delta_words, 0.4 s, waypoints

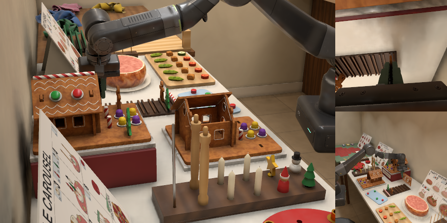R -200 476 1210, -7 96 28, -97 0 -24, 6. Base. Camera 580, 0 40 91, 100 0 0

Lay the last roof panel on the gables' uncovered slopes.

R right 52 up 132 near 60 tipnear 7 cw 15 tipright 3 open 1 B500500500
